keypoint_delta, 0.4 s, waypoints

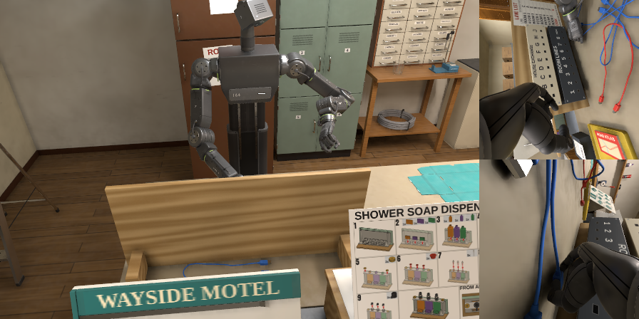R 30 1012 1047, -12 68 -72, 99 0 -16, 4, tips 15 27 91, 15 50 92, 6 37 53, -8 35 48, -18 35 43. L 354 772 1238, 50 68 -53, 72 0 69, 16, tips 14 -20 91, 14 -60 91, 6 -36 62, -8 -34 55, -18 -33 50. Base. Camera 1019, -2 54 84, 100 4 0

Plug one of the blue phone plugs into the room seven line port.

R475436502537500494528500502t501513493i503486491m500500500r500501499l500500499 L500500500503500504497500498t500500500i500499500m500500500r500500499l500500499 B500500500
